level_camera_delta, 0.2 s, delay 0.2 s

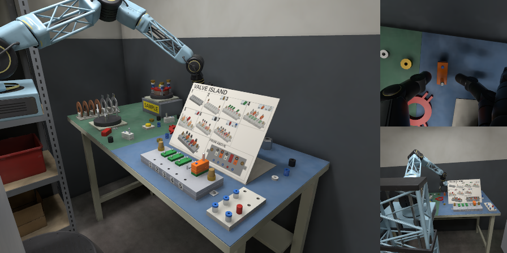R 73 376 1178, 18 98 12, 71 -4 -71, 50, tips 0 -38 176, 30 121 160, 0 35 178, -30 124 157. Base. Camera 443, 0 35 94, 100 0 0

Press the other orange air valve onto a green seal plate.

R500523501500500500479t500511497i500502498m500485497r500498502 B500500500
